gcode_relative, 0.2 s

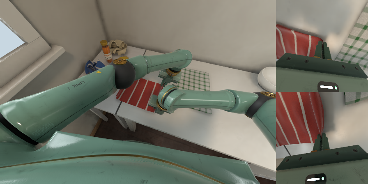R 361 -67 34, 19 9 -98, -20 -97 -13, 4. L 523 -103 34, -1 14 -99, -20 -97 -14, 5. Base. Head 8 60. Camera 165 9 523, 50 7 -87, 14 -99 0

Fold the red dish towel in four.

T1 G91 G1 X1.7 Y6.1 Z6.7 A-0.6 B0.4 C-0.5 S5.2
T2 G91 G1 X1.7 Y5.1 Z6.7 A-1.0 B-0.1 C-0.5 S1.3
